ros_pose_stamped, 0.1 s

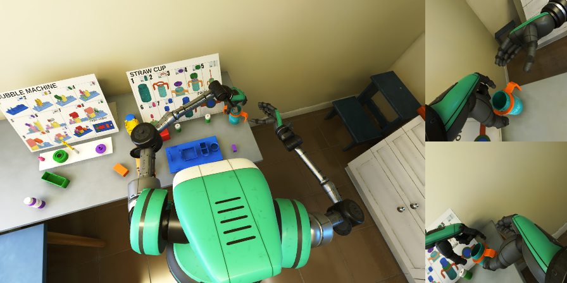R 605 -145 922, 33 91 -24, 94 -34 0, 82, tips 15 -2 124, 21 95 125, 4 95 125, -12 96 122, -28 96 106. L 629 -45 913, 3 1 -100, -62 78 0, 52, tips 15 -1 124, 15 -92 125, 6 -44 74, -10 -40 65, -21 -39 59. Base. Camera -17 16 1849, 44 3 -90, 8 -100 0
right_pose: {position: {x: 0.6051, y: -0.1448, z: 0.9220}, orientation: {x: -0.646, y: -0.451, z: -0.504, w: 0.355}}
right_gripper: {position: 0.0820}
right_thumb: {thumb_x: 0.0149, thumb_y: -0.0019, thumb_z: 0.1243}
right_index: {index_x: 0.0212, index_y: 0.0949, index_z: 0.1253}
right_middle: {middle_x: 0.0040, middle_y: 0.0954, middle_z: 0.1255}
right_ring: {ring_x: -0.0125, ring_y: 0.0955, ring_z: 0.1219}
right_little: {little_x: -0.0278, little_y: 0.0963, little_z: 0.1065}
left_pose: {position: {x: 0.6287, y: -0.0448, z: 0.9131}, orientation: {x: -0.330, y: 0.944, z: 0.002, w: 0.015}}
left_gripper: {position: 0.0518}
left_thumb: {thumb_x: 0.0148, thumb_y: -0.0011, thumb_z: 0.1245}
left_index: {index_x: 0.0149, index_y: -0.0922, index_z: 0.1255}
left_middle: {middle_x: 0.0061, middle_y: -0.0435, middle_z: 0.0740}
left_ring: {ring_x: -0.0098, ring_y: -0.0400, ring_z: 0.0651}
left_little: {little_x: -0.0213, little_y: -0.0389, little_z: 0.0590}
base: {forward: 0.0000, left: 0.0000, turn_left: 0.000}

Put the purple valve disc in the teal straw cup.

right_pose: {position: {x: 0.6049, y: -0.1447, z: 0.9223}, orientation: {x: -0.646, y: -0.451, z: -0.504, w: 0.355}}
right_gripper: {position: 0.0817}
right_thumb: {thumb_x: 0.0150, thumb_y: -0.0018, thumb_z: 0.1244}
right_index: {index_x: 0.0213, index_y: 0.0951, index_z: 0.1253}
right_middle: {middle_x: 0.0041, middle_y: 0.0949, middle_z: 0.1254}
right_ring: {ring_x: -0.0124, ring_y: 0.0957, ring_z: 0.1218}
right_little: {little_x: -0.0274, little_y: 0.0963, little_z: 0.1067}
left_pose: {position: {x: 0.6168, y: -0.0093, z: 0.9355}, orientation: {x: -0.347, y: 0.938, z: 0.008, w: 0.022}}
left_gripper: {position: 0.0520}
left_thumb: {thumb_x: 0.0149, thumb_y: -0.0013, thumb_z: 0.1244}
left_index: {index_x: 0.0149, index_y: -0.0924, index_z: 0.1255}
left_middle: {middle_x: 0.0061, middle_y: -0.0433, middle_z: 0.0744}
left_ring: {ring_x: -0.0099, ring_y: -0.0399, ring_z: 0.0659}
left_little: {little_x: -0.0213, little_y: -0.0389, little_z: 0.0589}
base: {forward: 0.0002, left: 0.0001, turn_left: 0.000}
